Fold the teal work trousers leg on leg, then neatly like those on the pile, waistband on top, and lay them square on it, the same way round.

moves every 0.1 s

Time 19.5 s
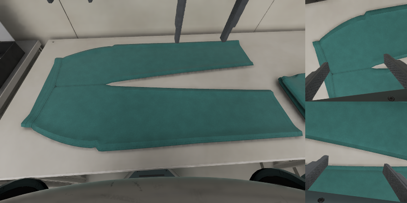C557 R535561343500600500400500497128e615509319 L427554391500600500600500504128e390499314 E498557

R500499499 L500499499
E490498
E466494
E432488
E398483
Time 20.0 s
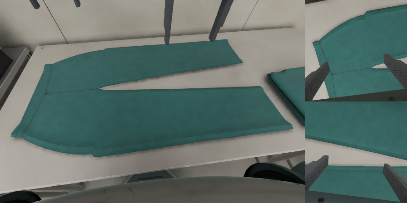C556 R523562346500600500401500486128e605509331 L410554382500600500599500514128e383499302 E492556

E375479
E369478
E380480
E408484
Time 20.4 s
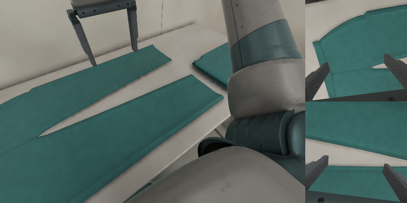C551 R463563342500600500421500439128e542511369 L348556318500600500579500561128e363501234 E462551

hold
hold
hold
hold
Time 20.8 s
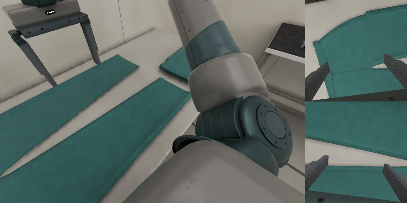C549 R443564333500600500433500425128e516512374 L334556287500600500567500575128e364502208 E452549

hold
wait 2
R504500502501501500500
R507500504501503500500
R513501509501506500500
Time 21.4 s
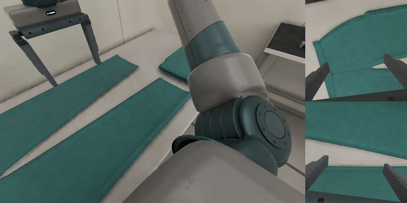C549 R444564334500600501432501426128e516512374 L334556287500600500566500575128e365502208 E451549

R517501512502508500500
R522502517503510500500
R525502520503512500500
R530503524504515501500
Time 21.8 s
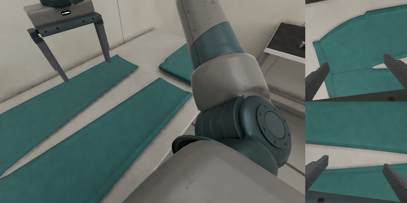C549 R451565339500600503424502435128e523513376 L334556287500600500566500575128e364502208 E451549

R534503526504517501500e537505505
R537503529505518500500e540504504
R539503530505519500500e541505503
R539504531505520500500e540509503
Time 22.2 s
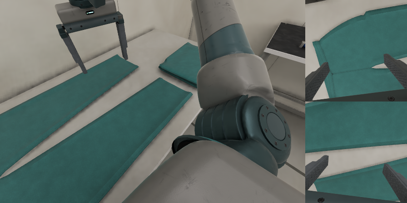C549 R462567349501600508412505453128e536514377 L334556287500600500566500575128e364502208 E451549

R540504531505520500500e540511502
R540504531505520500500e539512501
R540503531505519500500e537512499
R540503531505519500500e537512498
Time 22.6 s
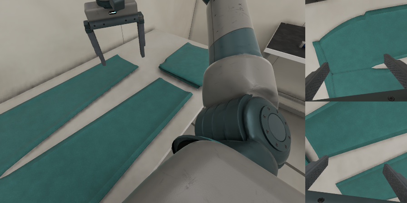C549 R475568360503599513404506474128e551518377 L334556287500600500566500575128e364502208 E451549

R540503531505519500500
R540504531505520500500
R540504531506520500500
R540504530506520500500
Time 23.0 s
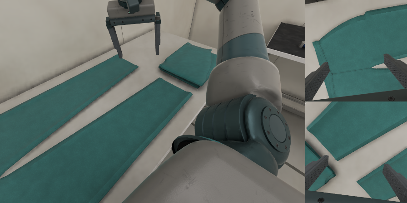C549 R489570370506598518400507497128e563523376 L334556287500600500566500575128e364502208 E451549

R540503530506519499500
R540503530505519500500
R539503530505519500500
R540503530505520500500e528515492
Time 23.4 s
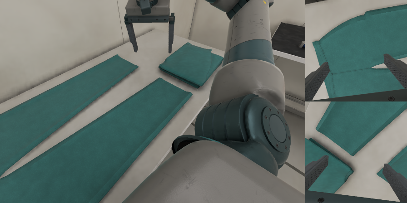C549 R502571381510597521402506519128e574530374 L334556287500600500566500575128e364502208 E451549

R540503530506520500500e527513491
R540503530506520500500e528509489
R540503530505519500500e525508489
R539503529505519499500e525503488
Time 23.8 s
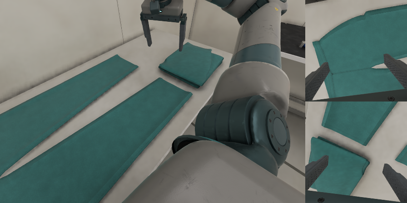C549 R515573391515596524409504541128e584534371 L334556287500600500566500575128e364502208 E451549

R538503528505518499500e522504489
R535503526505517500500e519501489
R532503522505515500500e516504491
R527502519504513500500e512503493
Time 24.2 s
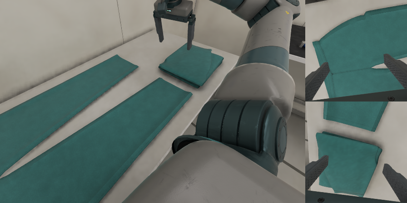C549 R526574400520595525419502558128e592535367 L334556287500600500566500575128e364502208 E451549

R522501515504511500500e509500494
R517500512503508500500
R512499508502506500500
R508499504
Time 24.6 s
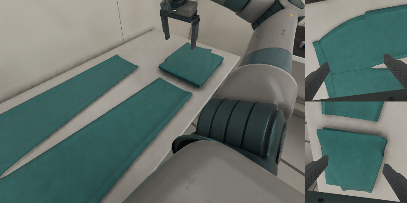C549 R532575404522594525424500565128e595536365 L334556287500600500566500575128e364502208 E451549

hold
hold
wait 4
R500498497
R500497497
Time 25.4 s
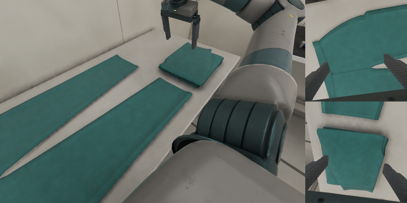C549 R532575404523594525425500566128e595537365 L334556287500600500566500575128e364502208 E451549

hold
hold
hold
hold
B507497500
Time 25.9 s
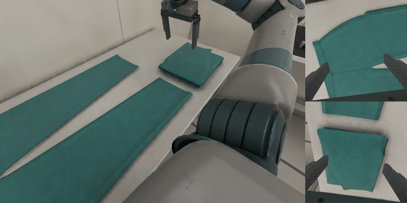C549 R532574404522594525425500566128e595537365 L334556287500600500566500575128e364502208 E451549

B520491500
B534484500
B541480501
B542480501
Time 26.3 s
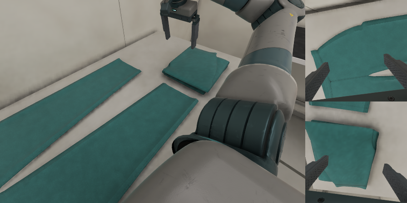C549 R532575405523594525425500566128e596536362 L333557287500600500566500575128e365502206 E451549

B534484500
B520490500
hold
hold
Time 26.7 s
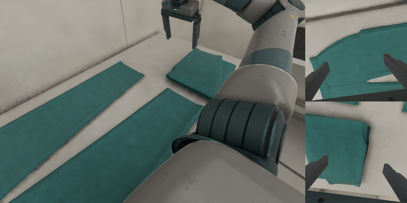C549 R533574403522594525425500566128e596537364 L334556286500600500566500575128e364502207 E451549

hold
hold
hold
hold
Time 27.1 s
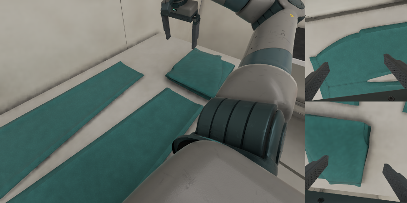C549 R532574404523594525425500566128e595537365 L334557287500600500566500575128e364502208 E451549

hold
hold
hold
hold
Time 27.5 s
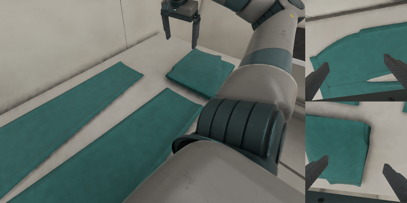C549 R532574404522594526425500566128e595537365 L334556287500600500566500575128e364502208 E451549

hold
hold
hold
E507502
E531506
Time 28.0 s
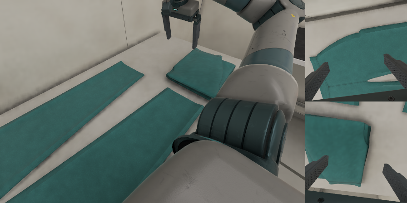C549 R534574404523594525426500567128e597537364 L334556289500600500567500574128e364502210 E452549

E565512
E599518
E623523
E630525
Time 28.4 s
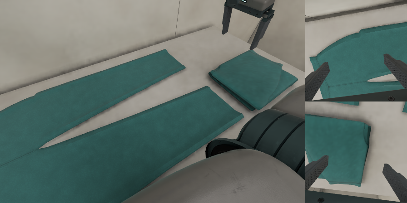C553 R598573378531594515457500590128e640535317 L369555348500600500590500543128e366500264 E475553

E620523
E592517
E556510
hold
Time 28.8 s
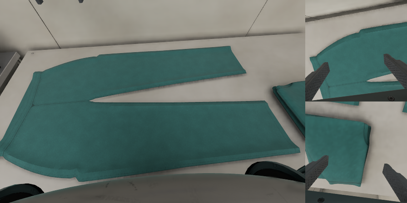C557 R645571333534594502493500600128e662534261 L422553389500600500600500507128e388499311 E496557

hold
hold
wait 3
R497499502 L497501498500498500500
R495499506500500501495 L496503498500497500496
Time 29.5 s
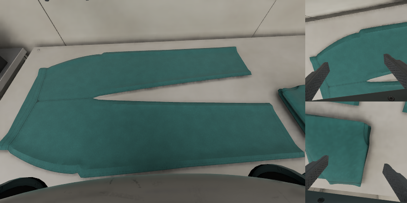C557 R647571330534594502495500600128e663534257 L425553390500600500600500505128e389499313 E497557

R491499511e496490512 L493506497500494500500
R488499515500500502496e495491516 L490509497500492500492
R485499520500499503500 L487512496500489500500
R482500524500499504494 L485514495500487500495
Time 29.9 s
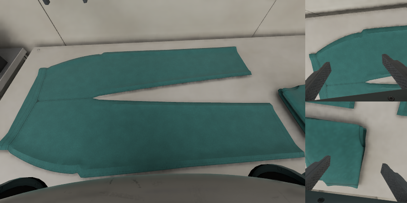C557 R644571335532595501495500600119e662530262 L422556390500600500599500513120e387500313 E497557

R480501529500499505500 L484516494500485500500
R477502533500500505494 L482519494500483500494
R476503536500499505500 L480521493500481500500
R475504537500499505493 L478522493500480499494
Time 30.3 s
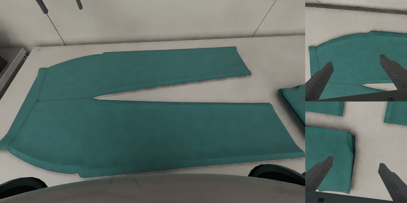C557 R637572345527596501494501600107e658524271 L417562388499600500595501532109e382502311 E497557

R475505538501499506500e482480532 L478522493500480499500e484507492
R476505537501499506494 L478522493501480500495
R477506537501499506500 L478522493501480500500
R478507536500499506493 L479522493500480500494
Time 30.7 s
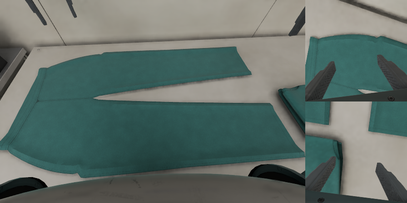C557 R630574358520598501493501600094e652518281 L410570386500600500585500553098e376504307 E497557

R478508537500499506500 L478522493500480500500
R479508537500500506494 L479522493500480500494
R480508536501500506500 L478522493500480500500
R481508535501499505495e479496531 L478522493500480500495
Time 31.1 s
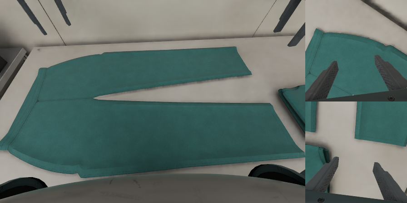C557 R623578370514599500493501600081e646516291 L403578384500600500570500571086e371508304 E497557

R481509535501499505500e478497531 L479522493500480500500
R482511535501499504495e476498532 L479522493500480500494
R483513535501500503500 L479522493500480500500
R484516534501500503495 L479522493500480500494
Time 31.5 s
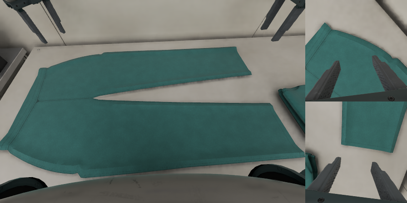C557 R617581382509600500492501600071e639515301 L396585382500600500552500585075e367511302 E497557

R485519534 L479522493500480500500e486518494
R486521533500500503495 L479522493500480500495e485522495
R486523533500500503500 L478522493500480500500
R486525533501500503496 L479522493500480500494
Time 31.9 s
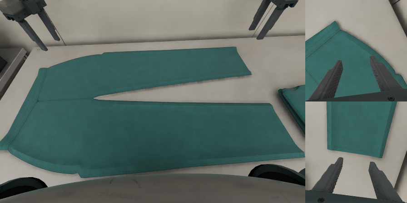C557 R613588394505600499492501600061e631518311 L389593380500600500531500595064e362517299 E497557

R487527532501500502500 L479522493501480500500
R488528531501500502496 L480521493501481500496
R489526528501500502500 L482519494500483500500
R490524525501500502500 L484517495500484500497
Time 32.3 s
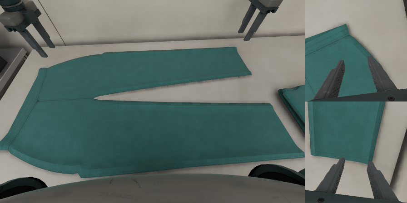C557 R608598405503600499492501600053e623524321 L382600378500600500509500600054e358521297 E497557

R493521521501500502500 L487514495500487500500
R495518516501500502497 L489511495500489500500
R496513512 L491508496500492500500
R497509509 L493506497500493500500
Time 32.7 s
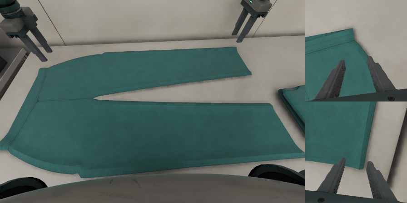C557 R606604411500600500492500600050e617529326 L378605377500600500496500600051e357523295 E497557

R498505505
hold
hold
hold
hold
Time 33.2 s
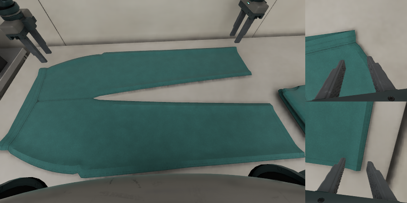C557 R606606413500600500492500600050e615531327 L377606377500600500492500600051e356524295 E497557

hold
R501499499
R502499499 L501498498
hold
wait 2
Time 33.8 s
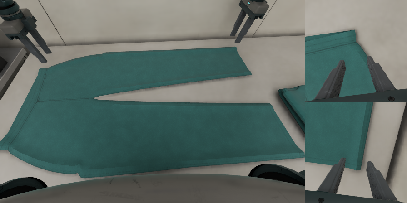C557 R606606413500600500492500600050e615531327 L377606377500600500492500600051e356524295 E497557

L500499499
hold
R501500498
R504502500 L499502501
R508506501 L497506503
R512511503 L495512505
R513516504 L493516506
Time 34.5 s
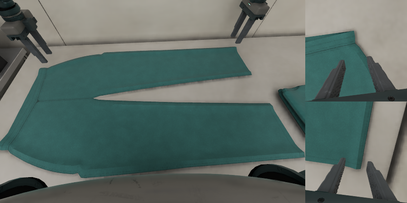C557 R608608413500600500492500600050e615532328 L376608378500600500492500600051e356525296 E497557

R513518504 L494519505
R510520503 L495520504
R506521501 L498521502
R503521500 L499521500
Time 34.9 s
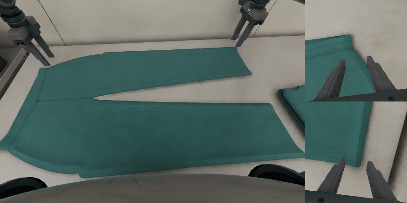C557 R612614415500600500492500600050e614537329 L375614379500600500492500600051e357528298 E497557

R501519499 L500518499
R500515499 L500515499
R500510498
hold
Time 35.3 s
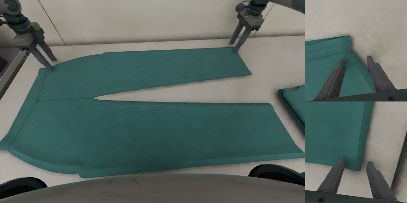C557 R612620415500600500492500600050e614540330 L375620380500600500492500600051e357531298 E497557

L501500499
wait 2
L500499499
L500500499
R500501499 L500501499
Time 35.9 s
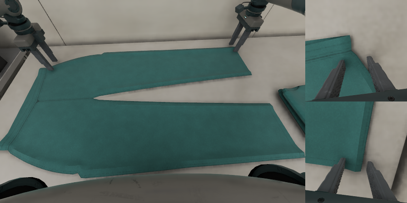C557 R612621415500600500492500600050e614540330 L375620380500600500492500600051e357531298 E497557

R500502499 L500502499
R500503499 L500503499
R500503498 L500503499
R500503498 L500503499
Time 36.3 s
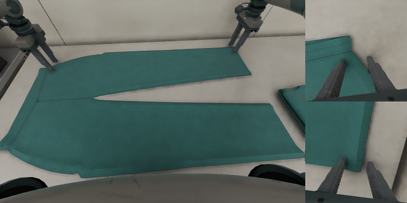C557 R612622415500600500492500600050e614541330 L375622380500600500492500600051e357532299 E497557

R500504498 L500502499
R500504498 L500503499
R500504499 L500503499
R500503499 L501503499
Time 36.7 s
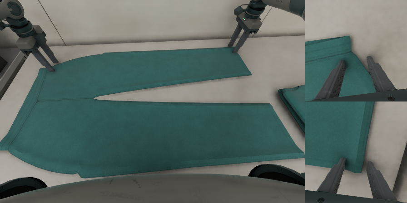C557 R612623415500600500492500600050e614542330 L375623380500600500492500600051e357533299 E497557

L501503499
hold
L500503499
hold
hold
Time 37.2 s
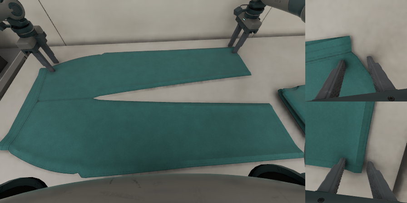C557 R612623415500600500492500600050e613542331 L375623380500600500492500600051e357533300 E497557

R500503498500500500494 L500503499501500500493
R500503497 L500503498
R500503497500500500494 L500502498501500500493
R500502497 L500502497
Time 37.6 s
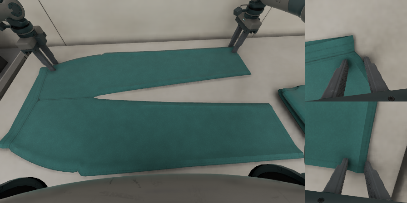C557 R612623415500600500492500600038e613542331 L375623380500600500492500600037e357533299 E497557

R500502497500500501493 L500502497500500500494
R500502496 L500503496
R501502496501500500494 L500502496500500500493
R501503496 L500502496
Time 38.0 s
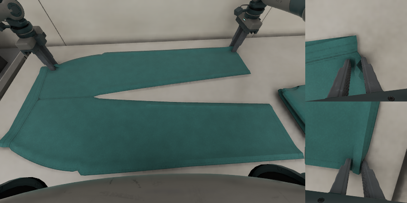C557 R612623414500600500492500600025e614542330 L375623379500600500492500600024e356533299 E497557

R501503496500500500494 L500502496500500501494
R500502496
R500502496500500500494 L500502497500500501494
R500503496 L500502496500500500500
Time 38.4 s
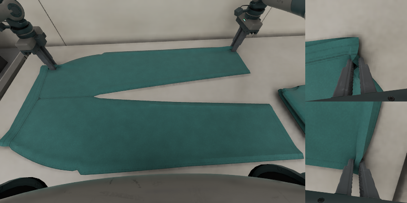C557 R612623413500600500492500600013e615541329 L375623378500600500492500600013e356533298 E497557

R501503496500500500495 L500502496500500500495
R501503496 L500503496
R501502496500500500495 L500503496500500500500
R501503496 L500502496
